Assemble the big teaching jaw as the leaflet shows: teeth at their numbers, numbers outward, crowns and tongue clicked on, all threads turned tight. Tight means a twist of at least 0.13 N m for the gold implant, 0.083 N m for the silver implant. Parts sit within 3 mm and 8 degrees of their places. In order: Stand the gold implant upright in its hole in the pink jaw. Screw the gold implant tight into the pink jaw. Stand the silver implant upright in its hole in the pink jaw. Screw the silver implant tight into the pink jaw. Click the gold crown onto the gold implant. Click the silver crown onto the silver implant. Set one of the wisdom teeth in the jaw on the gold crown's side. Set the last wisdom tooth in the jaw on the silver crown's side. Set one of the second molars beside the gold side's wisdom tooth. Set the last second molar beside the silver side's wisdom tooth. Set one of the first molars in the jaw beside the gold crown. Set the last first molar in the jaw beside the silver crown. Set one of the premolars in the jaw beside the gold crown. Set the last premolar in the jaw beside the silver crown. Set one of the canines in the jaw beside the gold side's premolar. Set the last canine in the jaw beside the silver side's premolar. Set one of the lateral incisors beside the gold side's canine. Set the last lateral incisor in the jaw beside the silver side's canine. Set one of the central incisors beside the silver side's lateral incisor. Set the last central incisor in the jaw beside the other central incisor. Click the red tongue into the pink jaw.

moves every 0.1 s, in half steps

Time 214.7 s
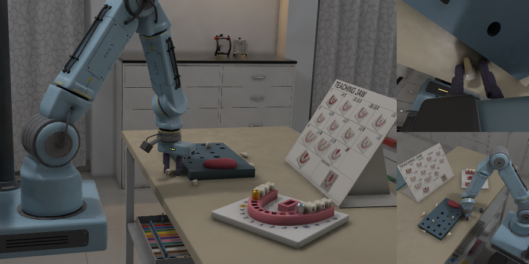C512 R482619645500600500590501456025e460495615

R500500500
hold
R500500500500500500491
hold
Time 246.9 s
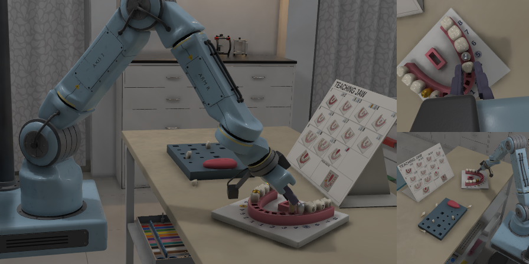C512 R555602551560578519529500404018e475501562

R498512501498498504500
R500512500
R501510502
R500510500
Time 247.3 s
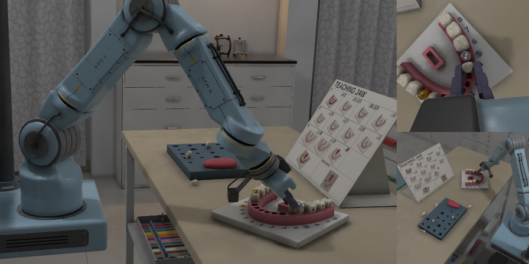C512 R555604551559579518530500405018e476502562

R500510500
R500510500
R500510500
R500510500
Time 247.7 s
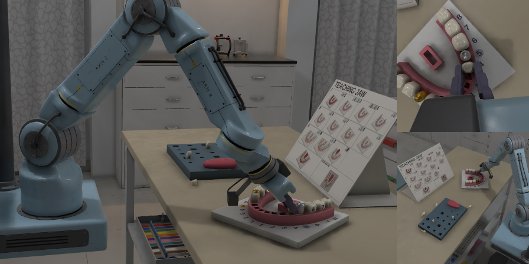C512 R555607551559579518530500405018e478503561

R500510500
hold
hold
R500500500500500500510
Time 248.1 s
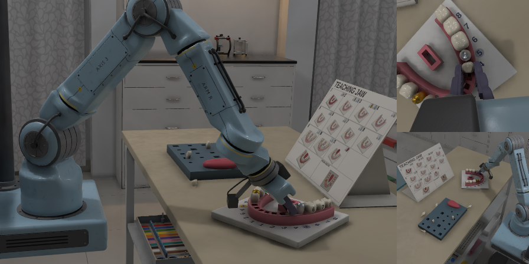C512 R555608551559579518530500405019e478504560

R498500501500500500508
hold
R500500503
hold
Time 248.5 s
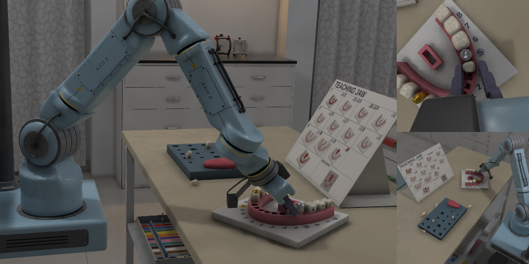C512 R555608551559579518530500405027e478503561

R500500500
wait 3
R497494500
R494484500
R492464496498500504500
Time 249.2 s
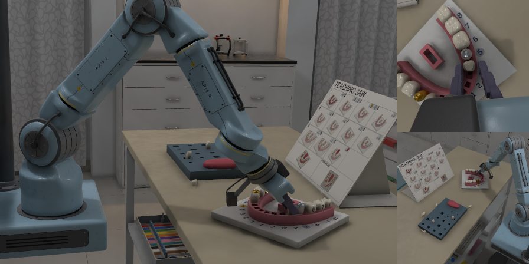C512 R555606551559579518530500405027e477502561

R492448496496500511500
R494440500496498517500e483476557
R498438501496500519500e493482572
R500434503494500521500e497488574
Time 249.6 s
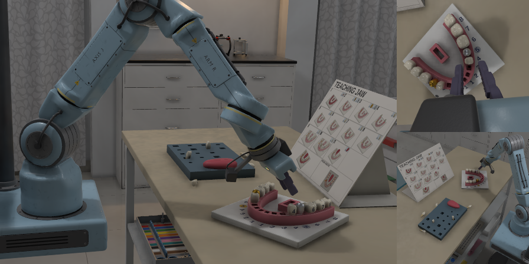C512 R553594551550585516530500405027e473497571

R501428502492500525500
R501430502492500528500
R503446500494500524500
R502464499494500515500
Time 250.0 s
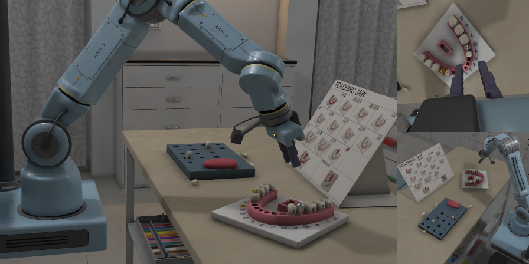C512 R553579551534593511530500405027e472496582

R502484499498500507500
hold
hold
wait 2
R501500502
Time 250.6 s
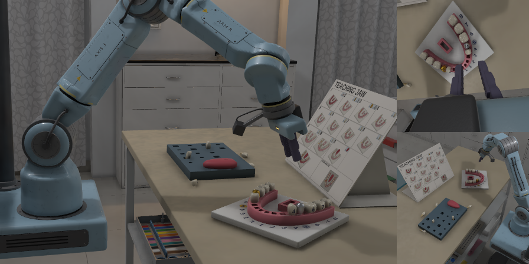C512 R554577550531594510530500405027e473497582

R508498504500502497500
R515496506502504493500
R522494507502504490500
R529492509502506487500
